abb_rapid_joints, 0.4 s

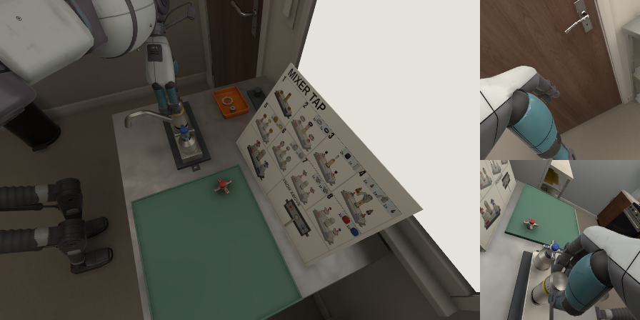R joints 159 19 -119 91 115 -111 170, 723 -98 147, 0 1 -100, -36 -93 -1, 32, tips 22 31 153, 34 84 155, 9 82 155. L joints 90 67 -19 108 69 -96 24, 706 475 204, 0 0 -100, -100 0 0, 119, tips 22 14 152, 30 -130 154, 6 -130 154. Torso joints 280. Base. Camera 691 -611 618, 23 47 -85, 91 -41 2
T_ROB_R: MoveAbsJ [158.6,19.1,-119.3,90.8,115.5,-110.6,170.3], vmax, fine, tool0;
T_ROB_R: g_MoveTo 31.7;
T_ROB_R: Set_thumb [22.2,30.7,153.1];
T_ROB_R: Set_index [33.8,83.7,154.5];
T_ROB_R: Set_middle [9.2,82.0,154.8];
T_ROB_L: MoveAbsJ [90.2,66.9,-19.0,108.2,68.9,-96.3,24.3], vmax, fine, tool0;
T_ROB_L: g_MoveTo 119.0;
T_ROB_L: Set_thumb [21.5,13.7,151.9];
T_ROB_L: Set_index [29.9,-129.7,153.6];
T_ROB_L: Set_middle [5.8,-130.2,154.5];
Set_torso [280.2];
Set_base [0.0,0.0,0.0];

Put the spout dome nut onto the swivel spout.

T_ROB_R: MoveAbsJ [160.6,23.3,-117.4,102.1,98.9,-104.0,146.0], vmax, fine, tool0;
T_ROB_R: g_MoveTo 35.2;
T_ROB_R: Set_thumb [21.8,28.9,153.3];
T_ROB_R: Set_index [33.1,85.2,154.6];
T_ROB_R: Set_middle [9.1,84.5,154.6];
T_ROB_L: MoveAbsJ [90.2,66.9,-19.0,108.3,68.9,-96.3,24.4], vmax, fine, tool0;
Set_base [0.0,0.2,0.0];
